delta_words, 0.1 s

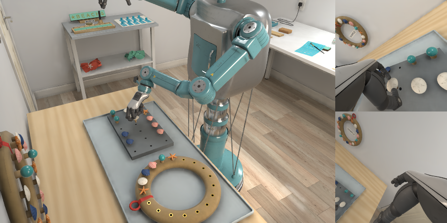R -225 285 1232, 0 100 0, -89 0 -45, 96, tips 15 -12 123, 21 106 124, 4 106 125. L -154 758 1027, -1 100 -1, 53 2 85, 17, tips 17 -24 107, 17 -68 108, 7 -44 65. Base. Camera 820, 0 57 82, 100 0 0

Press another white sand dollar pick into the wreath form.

L right 7 up 10 near 8 close 4t500499499i501504499m500500500
